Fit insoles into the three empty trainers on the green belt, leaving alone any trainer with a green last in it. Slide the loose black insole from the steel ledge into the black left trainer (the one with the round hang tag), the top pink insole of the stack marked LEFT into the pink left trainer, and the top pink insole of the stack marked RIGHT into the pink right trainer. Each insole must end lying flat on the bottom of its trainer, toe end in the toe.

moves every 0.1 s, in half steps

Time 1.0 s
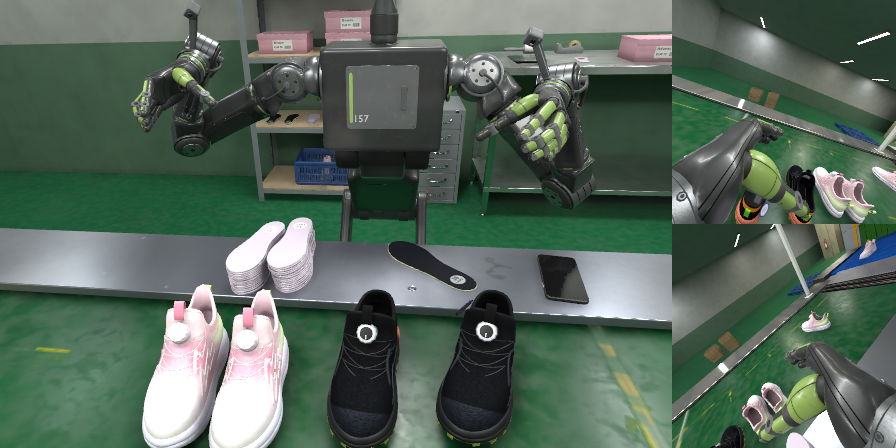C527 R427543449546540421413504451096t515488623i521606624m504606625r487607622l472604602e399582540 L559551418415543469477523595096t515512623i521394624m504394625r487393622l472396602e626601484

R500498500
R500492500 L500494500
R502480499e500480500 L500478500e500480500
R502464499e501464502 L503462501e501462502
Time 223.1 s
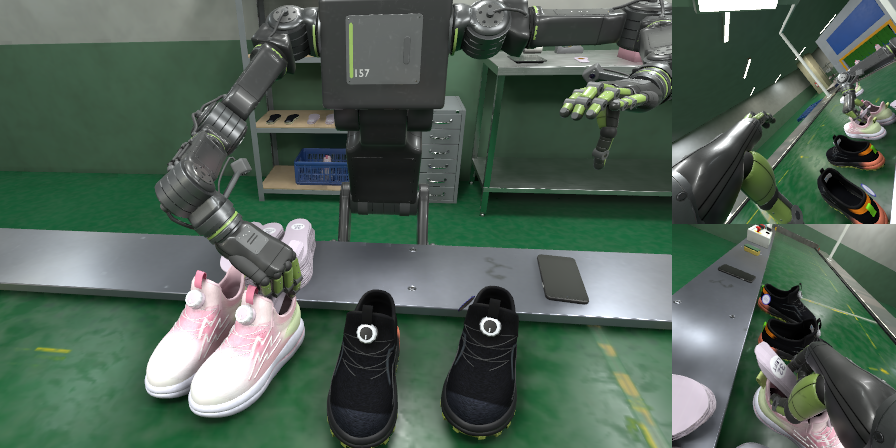C527 R472606399511597523589500454014t516525624i515564625m507545563r490543556l478541550e437560471 L585553408449577462562563546096t515536606i521370607m504370608r487369604l469376584e656520503

Rt499492500i500510500m500499508r500498507
Rt499498501i500504501r500500505l500499508
R498492504498502501500t500497501i500504501m500500506r500500502
R499484506494502502500t500499500i500502500r500500502l500500506
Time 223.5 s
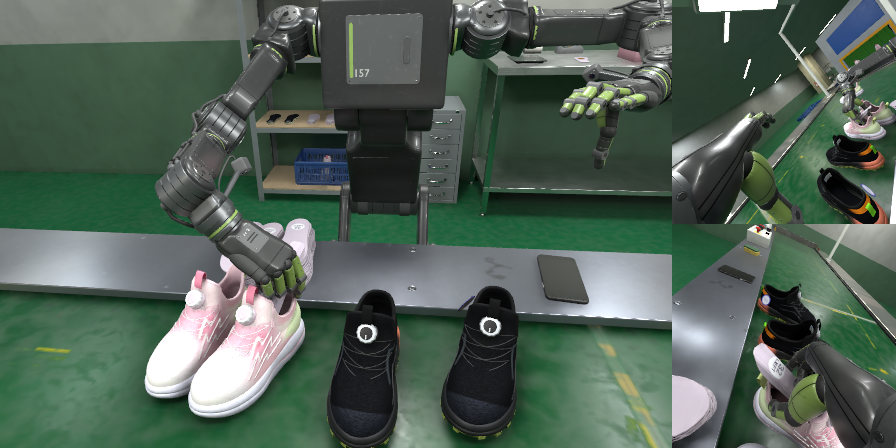C527 R472605400511597523589500454025t515519624i515574625m507544570r490542562l479539557e436560471 L585553408449577462562563546096t515536606i521370607m504370608r487369604l469376584e656520503

R499484506494500502500t500490500i500510500m499500504r500500502l500500502
R500490504i500509500
Rt500493500r500500502l500500499
hold
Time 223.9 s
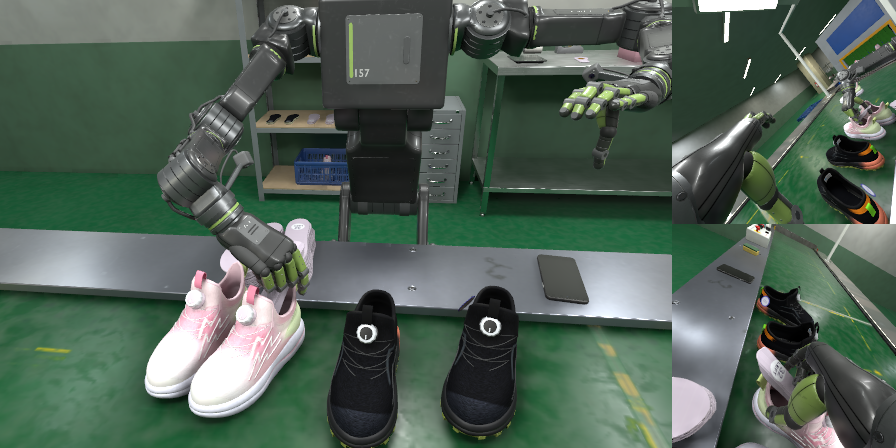C527 R472603400511597520589500454039t515510625i515584625m506544574r490542564l478539560e435560473 L585553408449577462562563546096t515536606i521370607m504370608r487369604l469376584e656520503

Rr500499501
Rr500499501
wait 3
R499494503498502501500
R503478508493508504500
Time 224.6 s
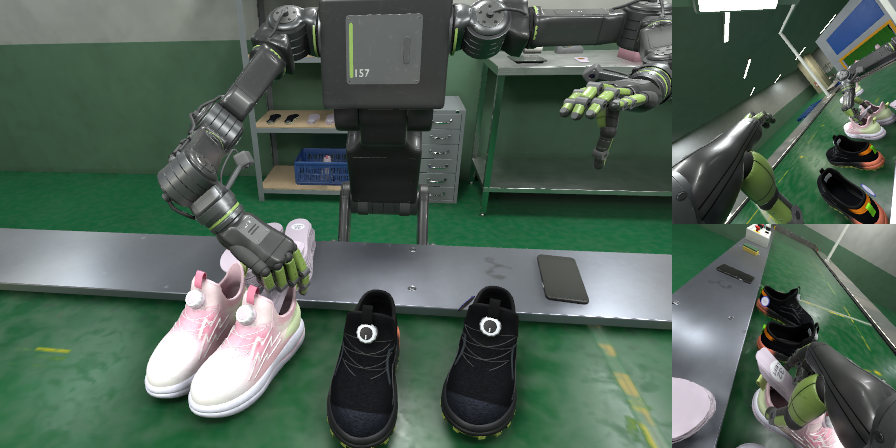C527 R472603400510598520588500453040t515509624i515584625m506544575r490540566l478539560e434561473 L585554408449577462562563546096t515536606i521370607m504370608r487369604l469376584e656520503

R510460520486512509500
R524442542482510509500
R538436564480504510500t500506500i500494500
R542448575483500511500t500512500i500488500e459504540
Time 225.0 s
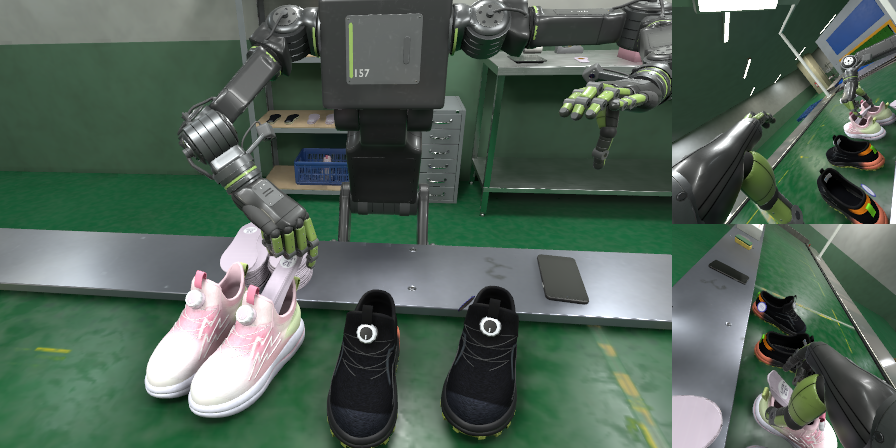C527 R477592408504600507585500448038t515510624i515583625m506544575r490540566l478539560e426564482 L585553408449577462562563546096t515536606i521370607m504370608r487369604l469376584e656520503

R543466572486498509500i500488500e471504533
R527482547492498505500t500502500i500497500
Rt500511498i501488498m501500498r500500498l501500498
R499498503t500502500i500498500m501500500r499500500l501500500
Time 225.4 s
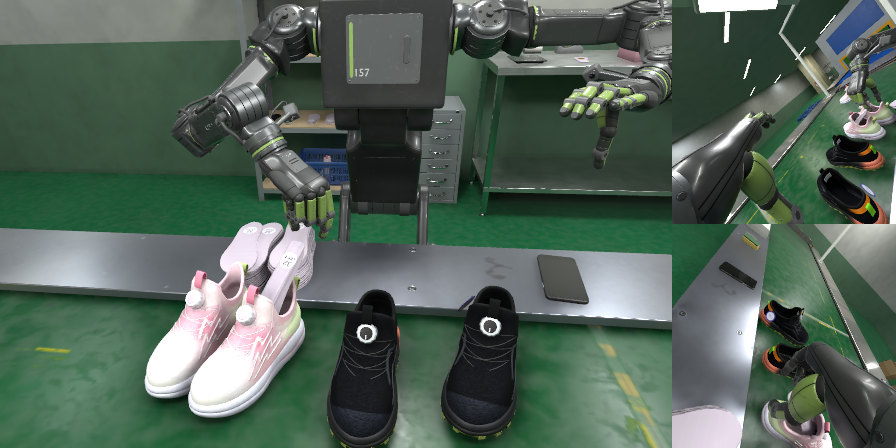C527 R483588417499600500585500448023t515520624i515572625m506544574r490540566l479539559e421564486 L585554408449577462562563546096t515536606i521370607m504370608r487369604l469376584e656520502

R498498501501500497500t500508500i500493500r500500501
Rt500508501i500492501m500500501r500500501l500500501
Rt500510500
Rt500506498i500493498m499500499r500500499l500500499
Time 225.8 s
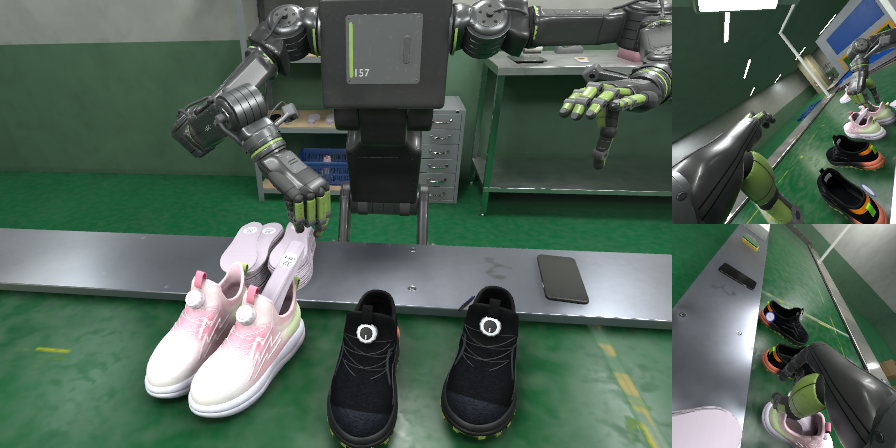C527 R483588417500600500585500448007t515531625i516562626m507544574r490540566l479539560e421564487 L585554408449577462562563546096t515536606i521370607m504370608r487369604l469376584e656520502

Rt501516495i502484494m500500497r500500497l500500498
Rt500501499i500497499m499500500r500500501l501500500
Rt501509498i502491498m500500499r500500499l500500499
Rt500507498i501492498m500500497r500500497l501500497
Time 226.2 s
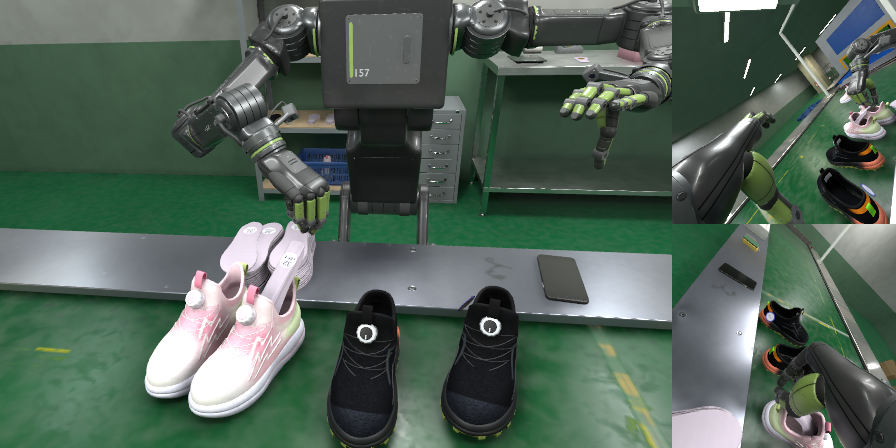C527 R483588417500600500585500448000t516538622i517553623m506544573r490540565l479539559e421564486 L585554408449577462562563546096t515536606i521370607m504370608r487369604l469376584e656520502

Rt502516494i503484493r500500497l501500497
Rt500495502i499506502m500500502r500500502l500500502
Rt499494503i498509503m500499504r500500502
Ri499509503r500500502
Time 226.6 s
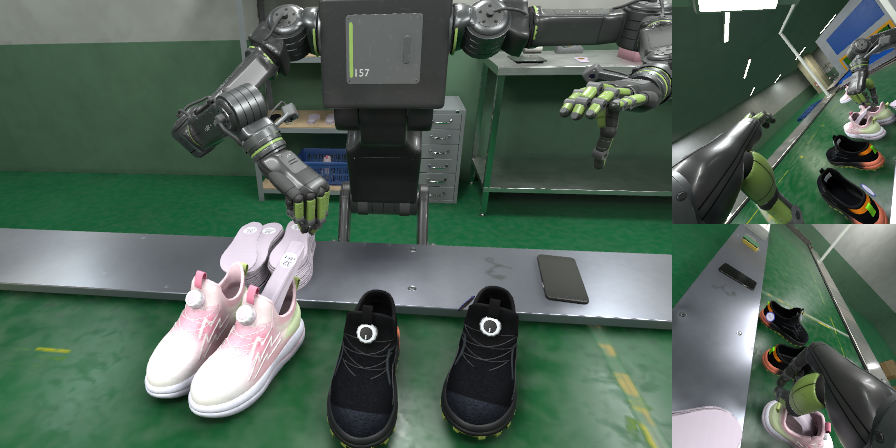C527 R483588417500600500585500448000t516539623i517552624m506544572r490540564l479539558e421564486 L585554408449577462562563546096t515536606i521370607m504370608r487369604l469376584e656520502

Ri499505501m500500501r500500501
Rt500499500
Rr500500501
Rt500495499i499506500
R500498500t500483500i499518500
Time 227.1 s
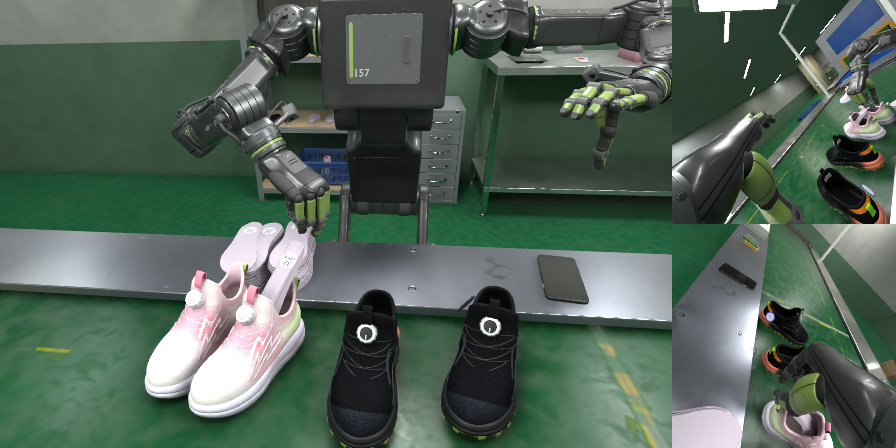C527 R483588417500600500585500448003t515533624i516560625m506543574r490540566l479539560e421564486 L585554408449577462562563546096t515536606i521370607m504370608r487369604l469376584e656520502

R498500494498502501500t500478500i499523500
R486506478493502504500
R474514462488500507500
R471522462488500507500
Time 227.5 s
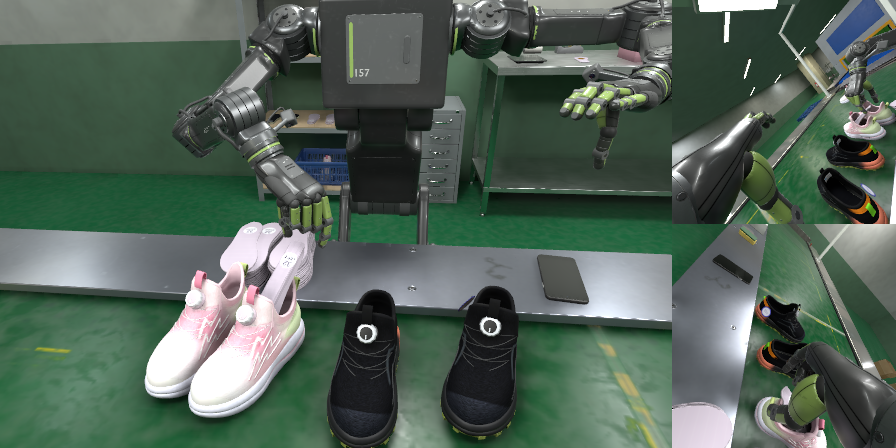C527 R481589412497600496585500448036t515512624i515582625m506543574r490540566l479539560e422564485 L585554408449577462562563546096t515536606i521370607m504370608r487369604l469376584e656520503

R478526469492500505500i501500500
R481528474493500504500
R482526476493500504500
R489516486
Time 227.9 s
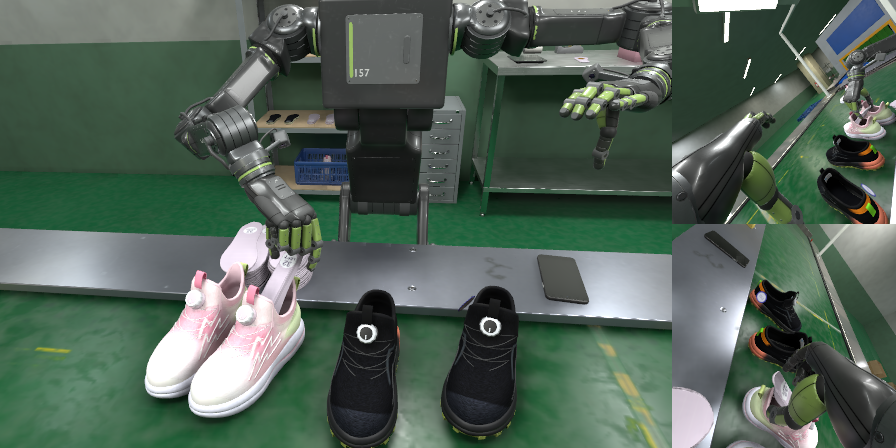C527 R476596405494599490585500447037t515511624i515582625m506543574r490540566l479539560e423565485 L585554408449577462562563546096t515536606i521370607m504370608r487369604l469376584e656520503

hold
hold
R498498504t500506500i499494500
Rt500512500i499488500
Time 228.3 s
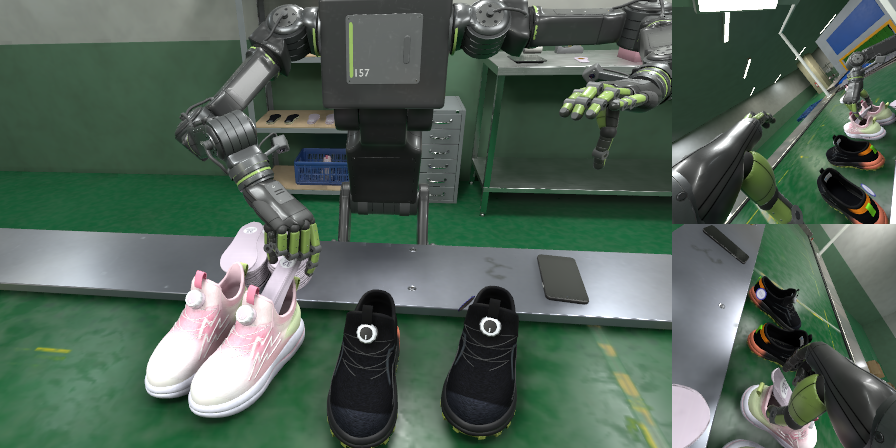C527 R476596404493599490585500447035t515512624i515581625m506543574r490540566l479539560e424565485 L585554408449577462562563546096t515536606i521370607m504370608r487369604l469376584e656520503

Rt500512500i500488500
Rt500510500i500489500
Rt500503500i500495500
Rt500503500i500496500
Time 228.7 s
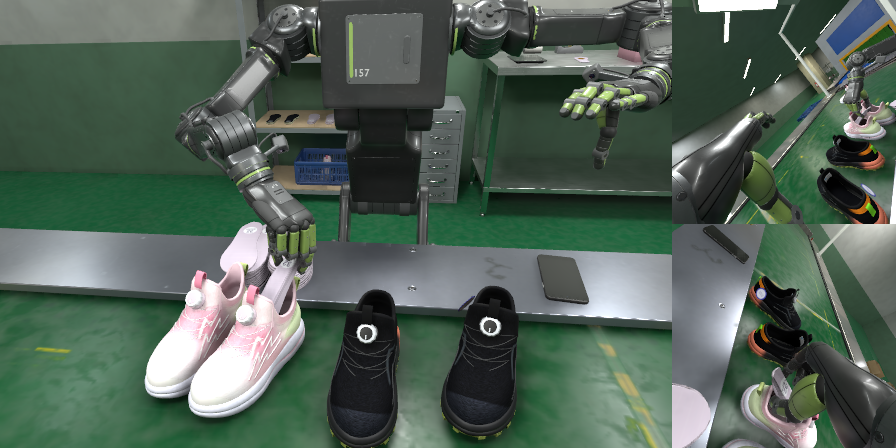C527 R476596404493599490585500447016t515524624i515568625m506543574r490540566l479539560e424565485 L585554408449577462562563546096t515536606i521370607m504370608r487369604l469376584e656520503

Rt500500499
Rt501504499i501495499m500500498r500500498l500500498
Rt500502500i500498500m500501500r499500500l501500500
Rt500504500i500496499m500500498r500500499l500500498
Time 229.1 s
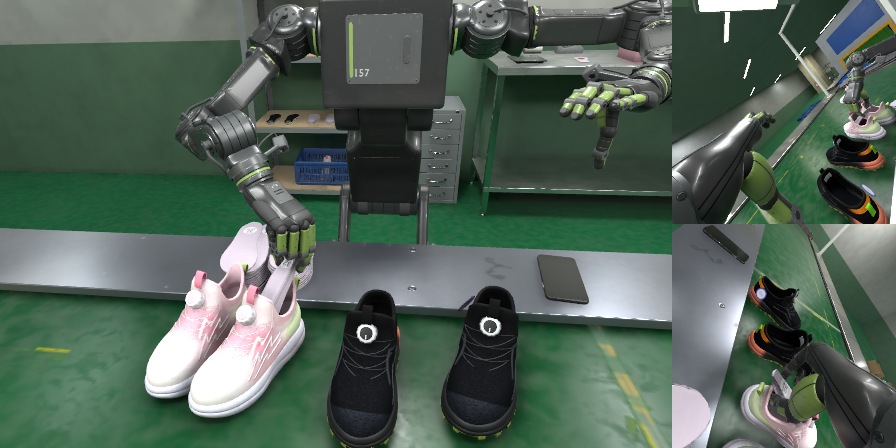C527 R476596404493599490585500447012t515527624i516564625m506543573r490540565l479539559e424565485 L585554408449577462562563546096t515536606i521370607m504370608r487369604l469376584e656520503

Rm500500498r500501498l500501498
Rt500503499i500497499m500500497r500500497l500500497
Rm500500497r500500497l500501498
Rt500501500i500500501r500500499
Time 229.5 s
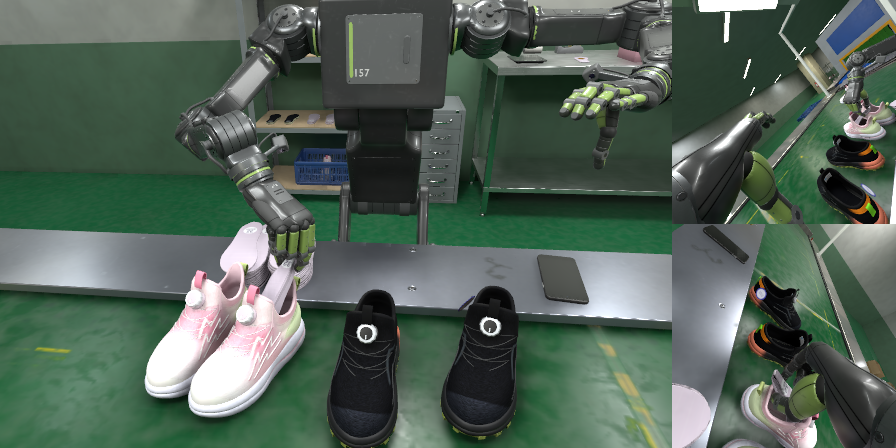C527 R476596404493599490585500447009t515529624i516562624m506544570r490540562l478540556e424565485 L585554408449577462562563546096t515536606i521370607m504370608r487369604l469376584e656520503

Rm500500499
Rm500500501
Rt500502500i500499499m500500501
R498498501502500499500t500504500i500496499m500500499r500501499
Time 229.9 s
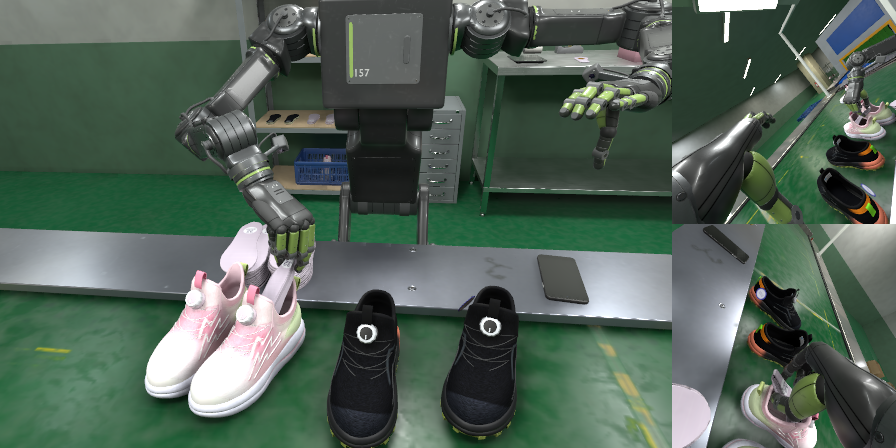C527 R476596404493599490585500447009t515529624i516562625m506544570r490540562l478540556e424565485 L585554408449577462562563546096t515536606i521370607m504370608r487369604l469376584e656520503

R493494493510500494500
R487488482519500488500l501500499
R483484477522500486500t500503499
R484488479522500486500
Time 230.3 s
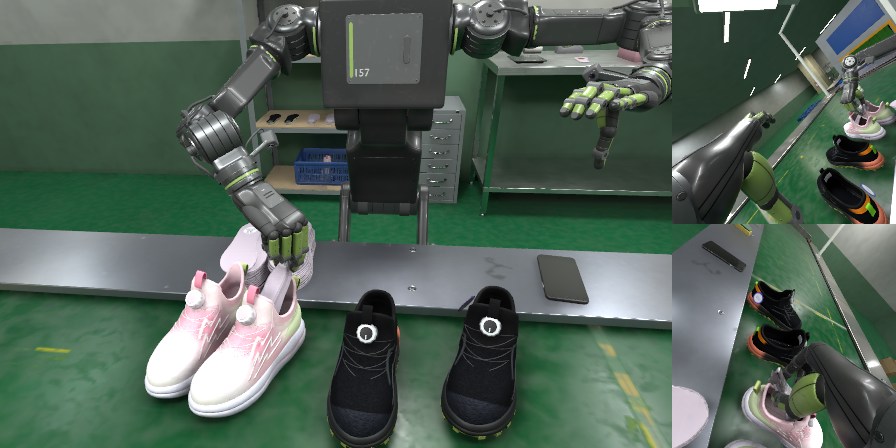C527 R474595401500600502585500448005t516532624i516560625m507544568r490541561l479540555e426562480 L585554408449577462562563546096t515536606i521370607m504370608r487369604l469376584e656520503

R486496485514500491500
R490506492505500497500t499500500m500500501l500500501
R492512495502500499500i500501500m500500502r500500501
R492514495502500499500l500499501
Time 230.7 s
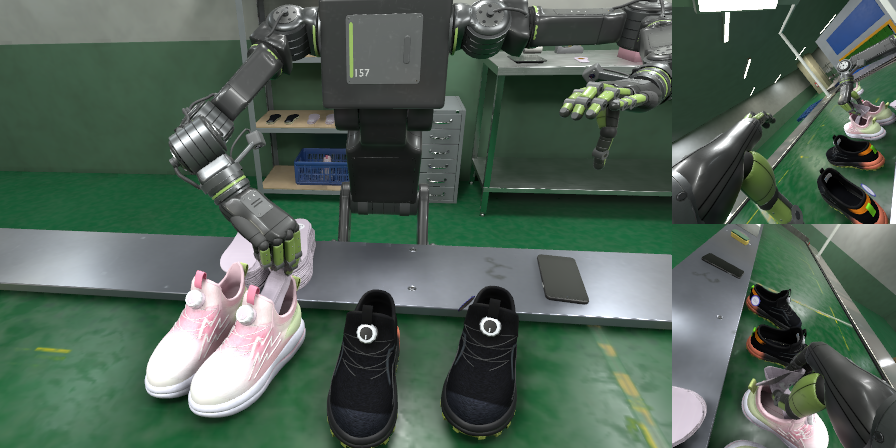C527 R473595399505600508585500448003t516533623i516559624m507543569r490541561l479540556e429560476 L585553408449577462562563546096t515536606i521370607m504370608r487369604l469376584e656520503

Rt499499500i500501500r500499501l500499501
R493508497t499500500i500499500
R494508499t499501500i500498500
R496506500m500500499r500501499l501501499
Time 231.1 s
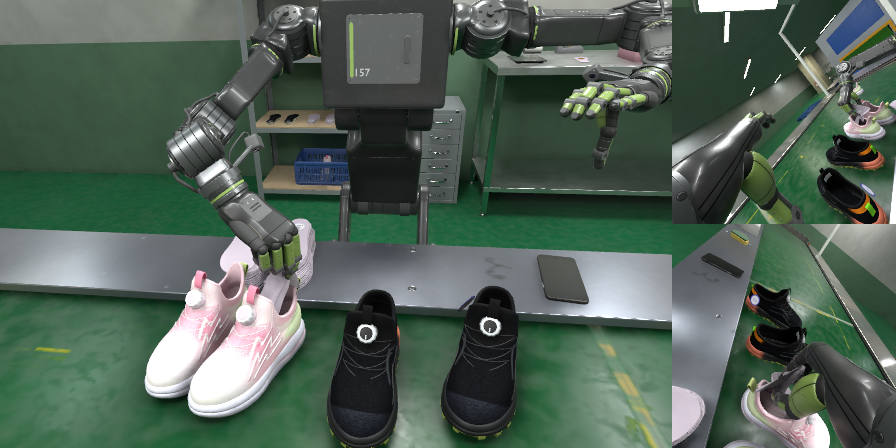C527 R472596398505599509585500448004t516533623i516560625m507544570r490540562l478539557e430560476 L585554408449577462562563546096t515536606i521370607m504370608r487369604l469376584e656520502

R495506503498502501500
R496510505493502504500t499500500
R498518508486500509500t499499500i499500500
R501520509485500510500m500500501r500499501l500499501
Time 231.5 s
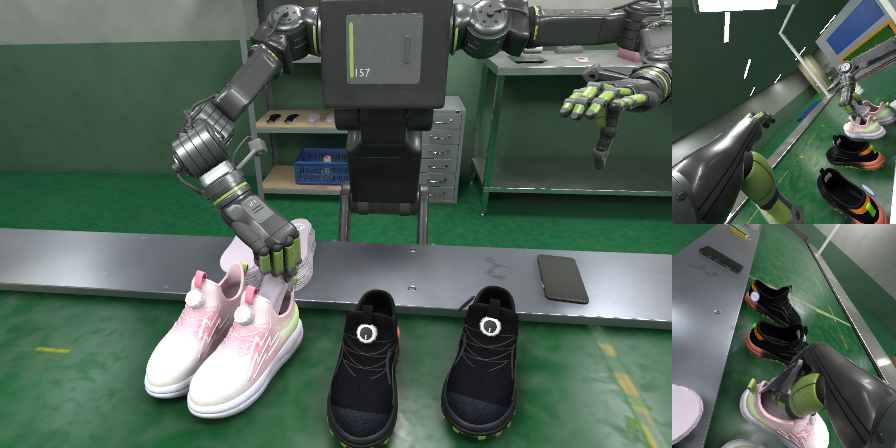C527 R472598399502600504585500448003t516533624i516559625m507543569r490541561l479540556e429562478 L585554408449577462562563546096t515536606i521370607m504370608r487369604l469376584e656520502

R501516509485500510500m500500502
R500510507r500499502l500499502
R500506504497500502500t500499500i500501500m500500502
hold
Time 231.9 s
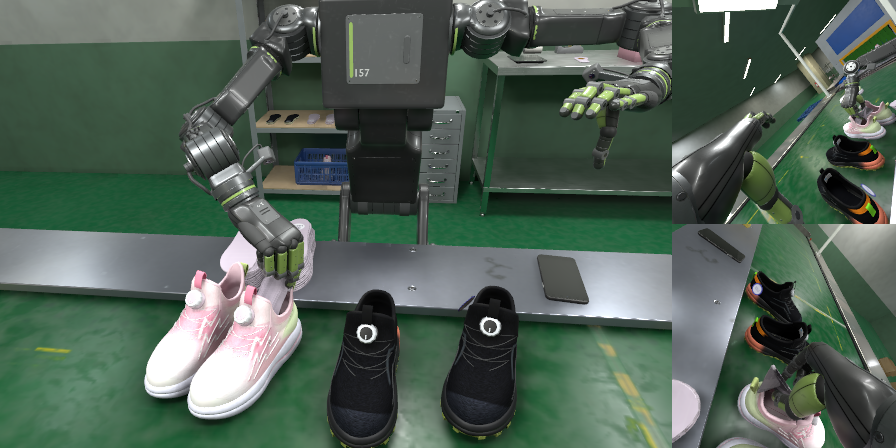C527 R472601399498600497585500447005t516532624i516560625m507543571r491540563l479539557e427564481 L585553408449577462562563546096t515536606i521370607m504370608r487369604l469376584e656520503

R499500503r499500501l500500501
R498498504
R496494505502496499500t500498501i500502501m500500501r500500501
R494488506503492498500t499495501i499506501m500500502r500500502l500500501
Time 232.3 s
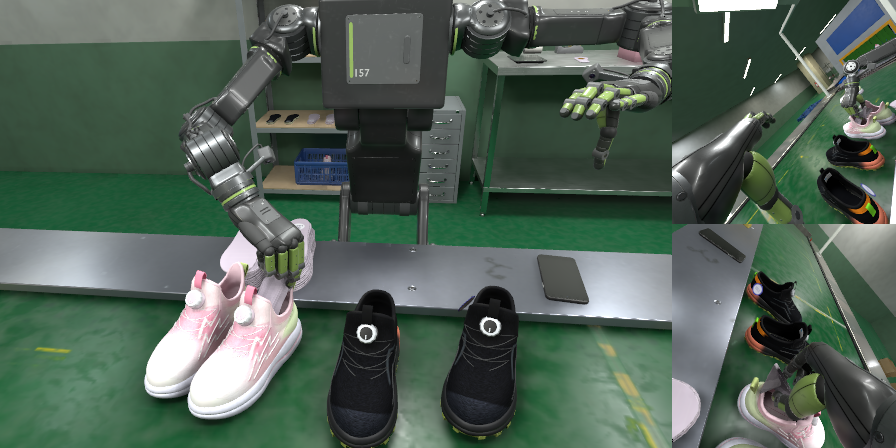C527 R472600399498600497586500449006t515531624i516562625m507543572r490540564l479539558e427564481 L585554408449577462562563546096t515536606i521370607m504370608r487369604l469376584e656520503

R498488504t499482500i499519500
Rt500482500i500519499
Rt500487500
Ri500505500
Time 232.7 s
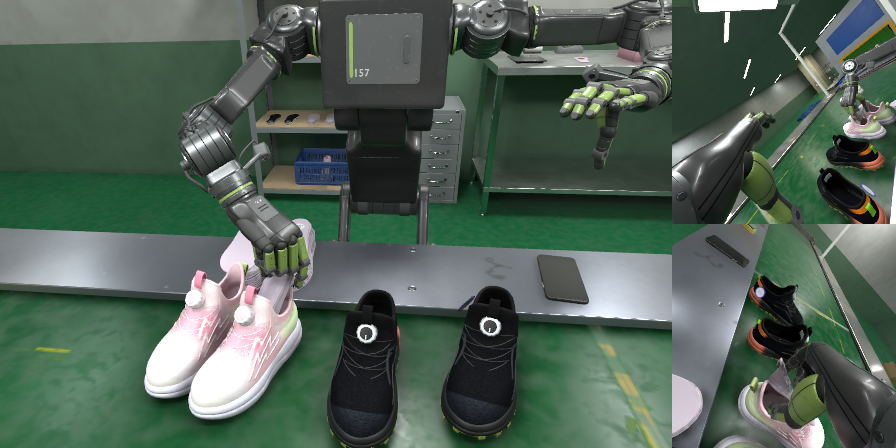C527 R472599400499600498587500451033t515514624i515581625m507543574r490540566l478539559e427563480 L585554408449577462562563546096t515536606i521370607m504370608r487369604l469376584e656520503

hold
Ri500499500
R497498502i500499500
hold
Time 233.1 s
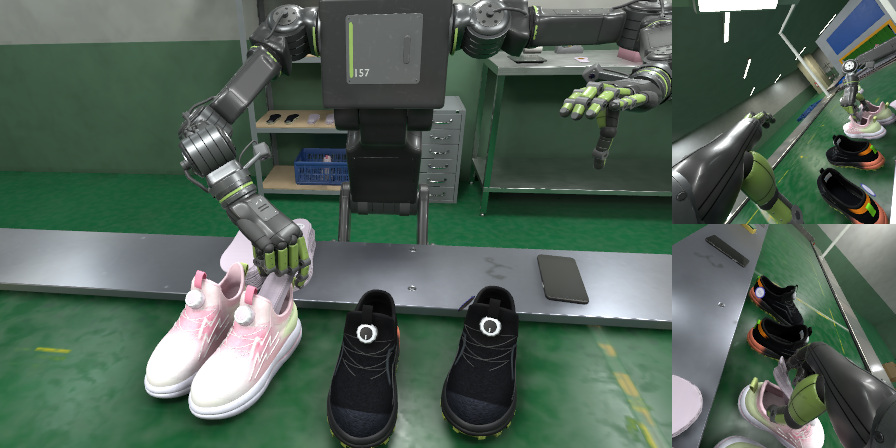C527 R472599400499600498587500451035t515513624i515581625m507543574r490540566l478539559e427563480 L585554408449577462562563546096t515536606i521370607m504370608r487369604l469376584e656520503

R493506497503500498500
R490512495507500496500
R493508497
hold
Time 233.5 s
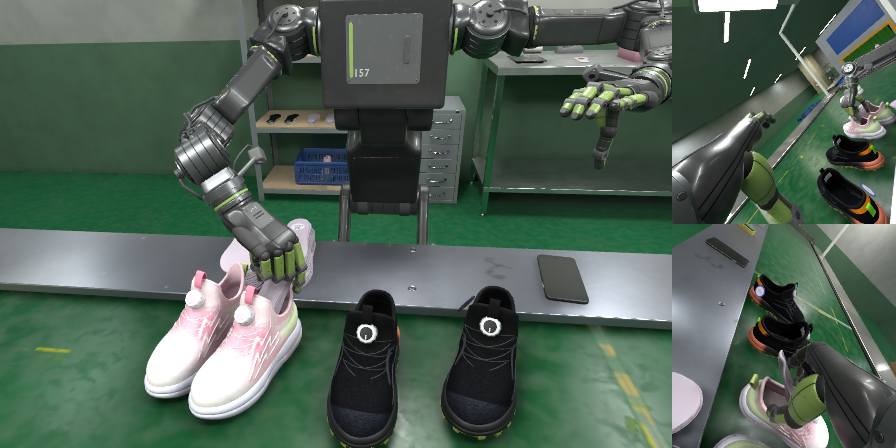C527 R471601399501600502587500451035t515512624i515581625m507543574r490540566l478539559e428563479 L585554408449577462562563546096t515536606i521370607m504370608r487369604l469376584e656520503

hold
hold
hold
R498494504500508488500t500505500i500495500
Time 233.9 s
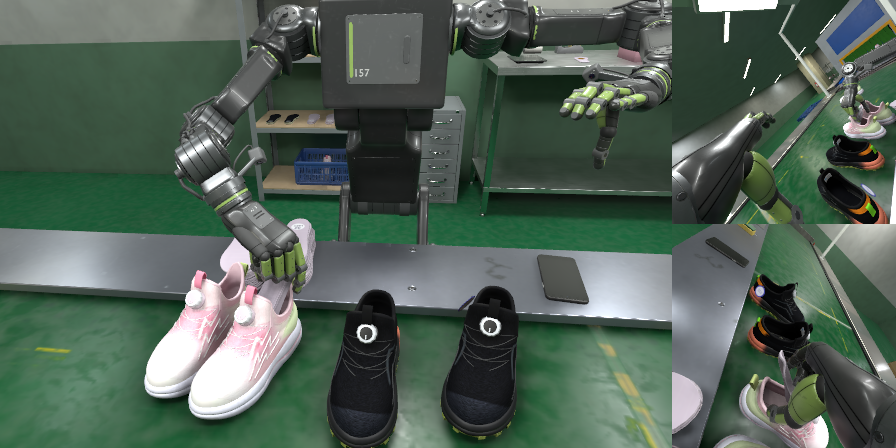C527 R471601399502600501587499450035t515513624i515581625m507543574r490540566l478539559e428563479 L585553408449577462562563546096t515536606i521370607m504370608r487369604l469376584e656520503

R499488506501516478500t500504500i500496500r500500499
R500486507500520474500t500504500i500496500r500500501
R502484506499520472500t500503500i500496500r500500499
R501486509500520474500t500499500i500499500r500500501
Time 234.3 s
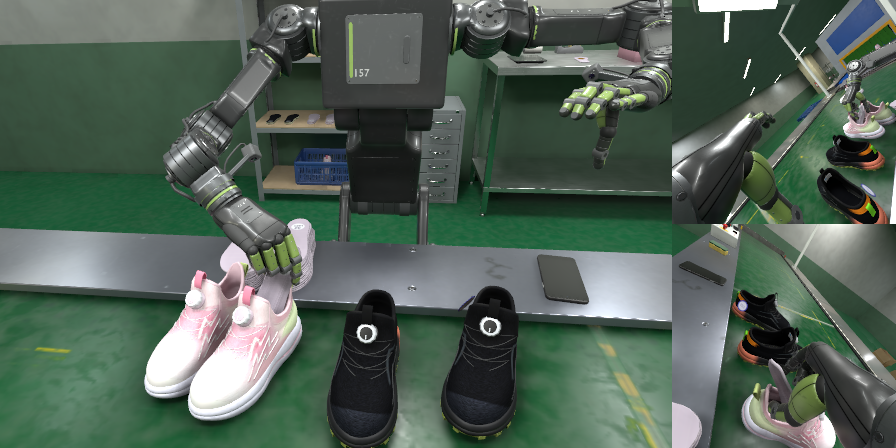C527 R472598400521598500577483438027t515517625i515575625m507543574r490540566l478539559e426567484 L585553408449577462562563546096t515536606i521370607m504370608r487369604l469376584e656520503

R500486507500520474500t500501500
R502486506500520474500
R503486508500520474500t500501500
R501488509499520472500
